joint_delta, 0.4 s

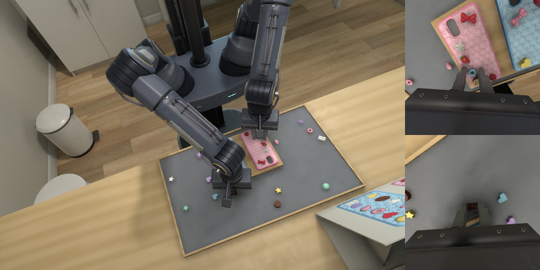R joints -7 56 10 77 -34 58 57, 556 -84 24, 0 0 -100, -38 -92 0, 22. L joints -27 39 -6 108 -22 43 9, 418 67 55, 0 0 -100, -50 -87 0, 24. Torso joints 496. Base. Camera 880 -155 846, -57 5 -82, 31 94 -16

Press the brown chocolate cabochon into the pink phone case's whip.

R497484505499508517494497 L497480503495506526498500 B500500500
